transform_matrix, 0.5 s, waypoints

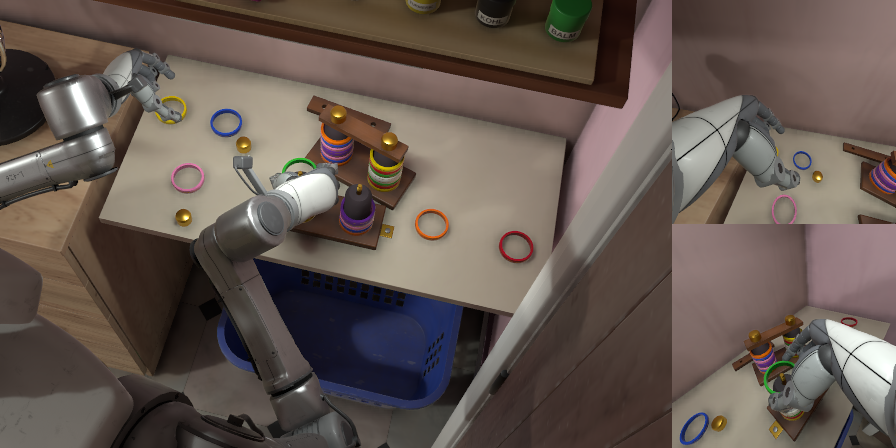R 603 -59 145, 52 46 -72, 64 -76 -3, 38, tips 12 11 134, 16 83 135, 7 47 76, -11 44 67. L 609 184 202, 38 -44 -82, -76 -65 0, 45, tips 12 -9 134, 16 -93 135, 7 -47 80, -11 -43 71. Base. Camera 13 -385 1287, 41 18 -89, 44 -90 2
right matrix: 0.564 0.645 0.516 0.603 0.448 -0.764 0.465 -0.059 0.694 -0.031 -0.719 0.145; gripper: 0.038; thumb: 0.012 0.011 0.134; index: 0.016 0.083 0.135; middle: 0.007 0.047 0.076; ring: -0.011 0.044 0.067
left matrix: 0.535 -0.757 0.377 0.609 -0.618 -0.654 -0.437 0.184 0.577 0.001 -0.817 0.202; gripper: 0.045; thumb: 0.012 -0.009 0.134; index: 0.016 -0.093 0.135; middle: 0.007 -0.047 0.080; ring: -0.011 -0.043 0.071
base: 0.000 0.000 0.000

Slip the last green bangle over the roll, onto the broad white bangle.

right matrix: 0.565 0.640 0.521 0.603 0.450 -0.768 0.457 -0.059 0.692 -0.024 -0.721 0.085; gripper: 0.023; thumb: 0.012 0.015 0.134; index: 0.016 0.081 0.136
left matrix: 0.535 -0.757 0.377 0.610 -0.618 -0.654 -0.437 0.185 0.577 0.001 -0.817 0.201; index: 0.016 -0.092 0.135
